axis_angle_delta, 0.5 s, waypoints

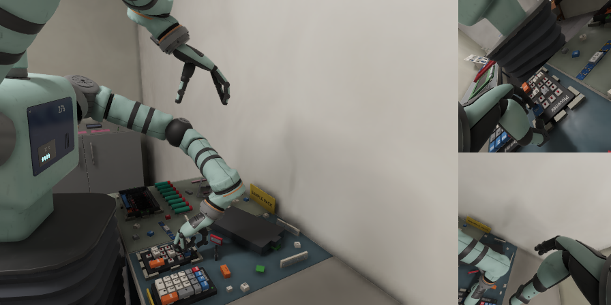R 405 4 1225, 0 0 -100, 100 0 0, 81, tips 13 -10 103, 18 89 104, 3 90 105. L 376 13 829, 1 9 -100, 92 39 4, 16, tips 14 -19 91, 14 -59 91, 6 -37 58. Base. Camera 390 -612 1297, 12 95 -30, 99 -12 2

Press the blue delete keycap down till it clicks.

right position: 0.0 -0.1 0.0
left position: 0.9 0.4 -0.9; rotation: 1.00 -0.09 0.02 4.0; gripper: 1.7; thumb: 0.0 0.0 0.0; index: 0.0 -0.1 0.0; middle: 0.0 0.0 0.4
base: 0.0 0.0 0.0
